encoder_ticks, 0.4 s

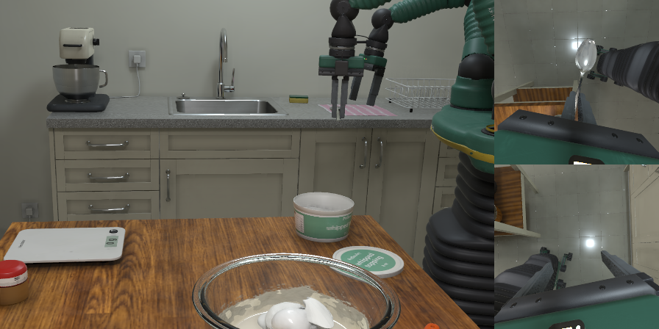R joints 105 44 97 126 -45 57 -10, 386 -330 1099, 19 10 -98, 43 -91 -1, 110. L joints -9 17 -1 101 0 63 -82, 473 138 1130, -1 0 -100, -100 0 1, 8. Torso joints 717. Base. Camera 520 1721 1401, 11 -96 -26, -99 -12 3
3238,2544,3152,3483,1540,2697,1933,110,1946,2240,2035,3192,2050,2762,1114,8,717,0,0,2048

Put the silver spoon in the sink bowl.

3237,2537,3159,3487,1543,2695,1941,110,1954,2238,2033,3195,2055,2759,1103,0,717,-1,-95,2005
